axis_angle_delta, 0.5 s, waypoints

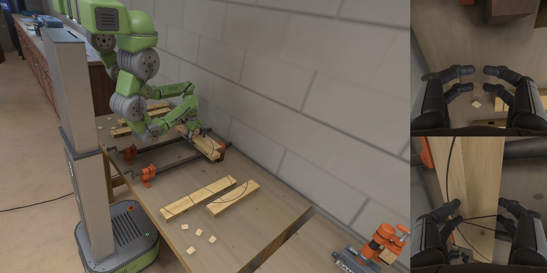R 480 -108 90, 29 0 -96, -96 -1 -29, 67, tips 18 -40 146, 18 43 147, -18 43 147, -18 -41 146. L 578 150 46, 0 0 -100, -100 8 0, 12, tips 18 14 131, 18 -14 130, -18 -16 132, -18 16 132. Base. Camera -280 -978 807, 59 62 -52, 77 -63 13

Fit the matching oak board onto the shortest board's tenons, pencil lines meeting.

right position: -1.2 -0.1 2.7; rotation: -0.02 1.00 0.00 12.0; gripper: 6.5; thumb: 0.0 0.0 0.0; index: 0.0 -0.2 0.0; middle: 0.0 -0.2 0.0; ring: 0.0 -0.1 0.0
left position: 0.1 0.0 0.0; gripper: 1.2; thumb: 0.0 0.0 0.0; index: 0.0 0.0 0.0; middle: 0.0 0.6 -0.3; ring: 0.0 -0.5 -0.3
base: 0.0 0.0 0.0
